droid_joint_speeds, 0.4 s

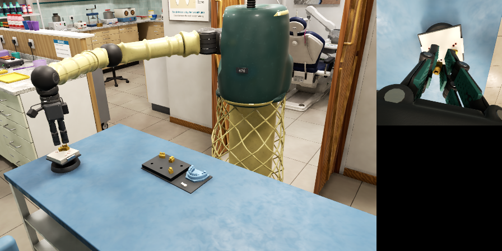R joints 87 50 97 65 86 93 -128, 904 -516 123, 0 0 -100, -61 -79 0, 14. Torso joints 682. Camera 1625 325 611, -83 -37 -42, -39 92 -4

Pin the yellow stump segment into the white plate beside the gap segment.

[0.01, -0.06, -0.04, -0.32, 0.01, -0.05, -0.93, 0.91, 0.000]
